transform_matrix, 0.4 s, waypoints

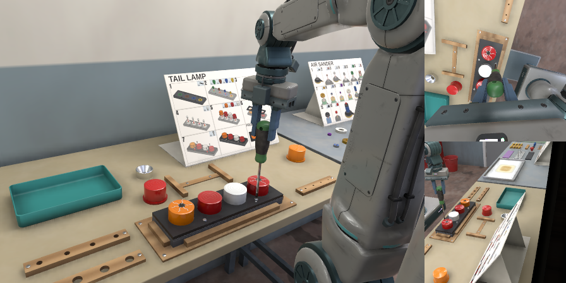R 373 -118 1082, 0 -1 -100, -95 -32 0, 31. Base. Camera -117 388 1351, 74 -55 -40, -57 -82 6
matrix: 0.316 -0.949 0.004 0.373 -0.949 -0.316 -0.006 -0.118 0.007 -0.002 -1.000 1.082; gripper: 0.031
base: 0.000 0.000 0.000

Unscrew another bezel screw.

matrix: -0.593 -0.805 0.005 0.374 -0.805 0.593 -0.004 -0.120 0.000 -0.007 -1.000 1.082; gripper: 0.000
